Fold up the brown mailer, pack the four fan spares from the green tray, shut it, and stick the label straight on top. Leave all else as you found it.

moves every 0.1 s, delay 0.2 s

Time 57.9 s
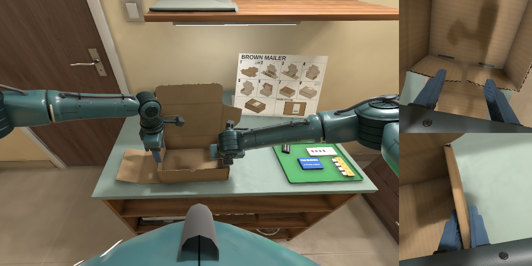C545 R523636351508589545599489503013e583552308 L462625347499600501500501400057e405544306 E500545

hold
hold
R506504503500501496510
R508507503500501496509
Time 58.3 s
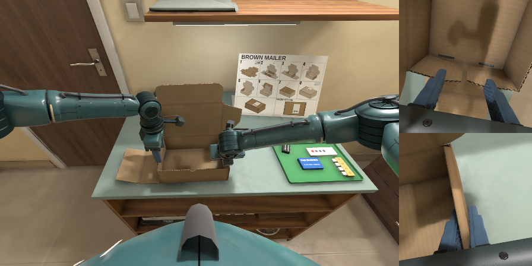C545 R523636351508589545599490503012e583552308 L462625347499600501500501400057e405544306 E500545

R507510502
R504512502
R504515502
R504516502
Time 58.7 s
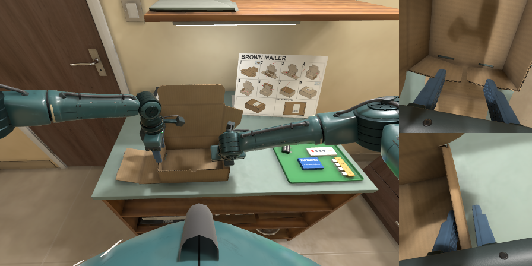C545 R524637351509588546599488503022e583552308 L462625347500600501500501400057e405544306 E500545

R504520502
R504523502e493509501
R504522502
hold
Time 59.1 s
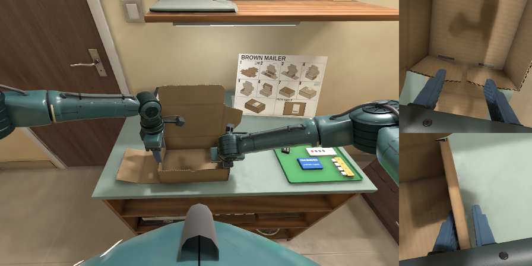C545 R524640352510589545599488503021e582554309 L462625348500600501500501400057e405544307 E500545

hold
R504514503 L497505501499500500489
R504510503 L495497500499497500474
R504509503 L490486499499489500500
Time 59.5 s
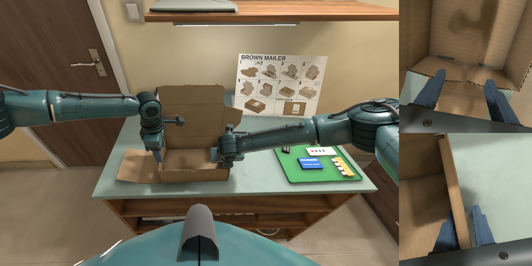C545 R524640351510589543599487503021e581554309 L462625348500600501500501400057e405544307 E500545

R504509504503501499493 L484478499499479499471
R502510504 L476482497499468499500e479488488
R500510503 L470493497499459499482e477492485
L465501497497456497500e474498481
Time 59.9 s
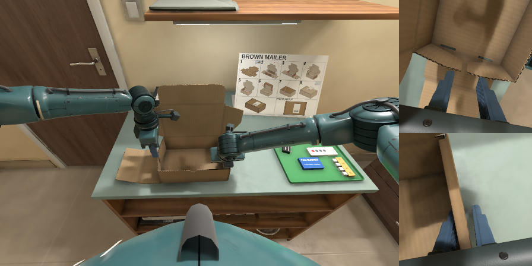C545 R525640350510590543599487503021e582553308 L458619346500600500515500401030e400541304 E500545

R501510503 L463506497495456493495e471504477
L460509499493457487500e469508472
L457513500491458483495
L456515501491460480500
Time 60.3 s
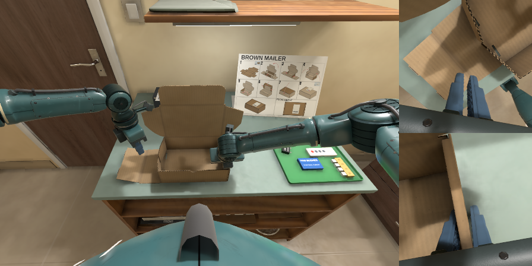C545 R524640351509590544599488503016e582554308 L444618344506600498570495429004e389541296 E500545

L457518500491463479500
L461524501492471476500
L467529501494480475500
L478533502497489478500
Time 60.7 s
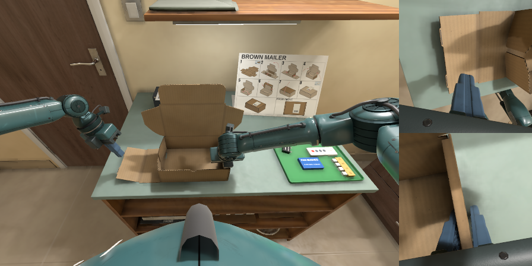C545 R524640351509589544599488503016e582553308 L425623344535594497592465482000e377546282 E500545

L490532502500496483500
L501525501500500491500
L504515501500500497500
L504507502
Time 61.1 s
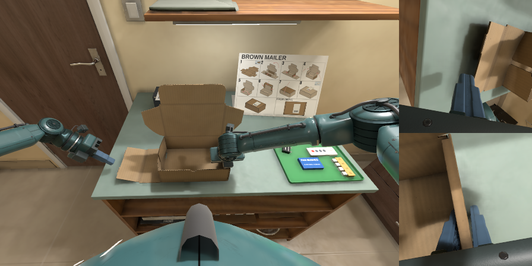C545 R524640351509589544599488503016e582553308 L415636344562578501578438501000e376557278 E500545

hold
hold
hold
hold
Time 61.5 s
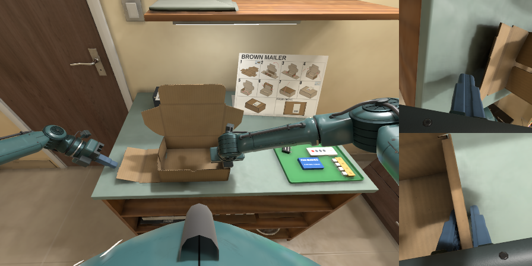C545 R524640351509589544599488503016e582553308 L416640344564577502577436501000e378560279 E500545

hold
L500502502
hold
L500502502
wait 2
L505502502
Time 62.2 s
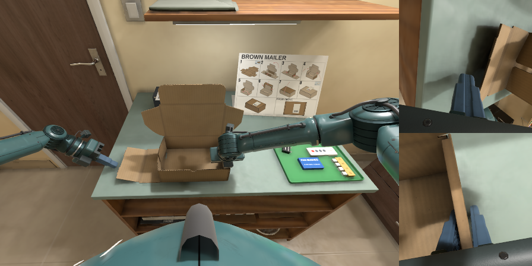C545 R524640351509589544599488503016e582553308 L416640344564577502577436501000e378560279 E500545

L511501502e501497503
L518498503e502495506
L523495504500500501500
L527489503499500503500
L528482502499500505500
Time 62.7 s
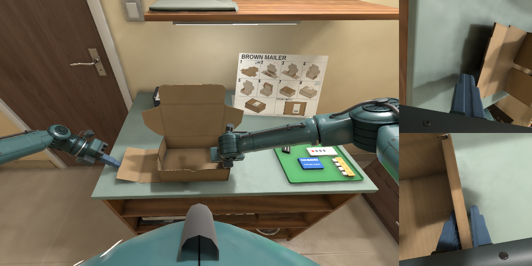C545 R524640351509589544599488503016e582553308 L421640345564577502577436501000e378559280 E500545

L527477502500500508500
L526476502500500511500
L528477502499500513500
L531479502499500514510
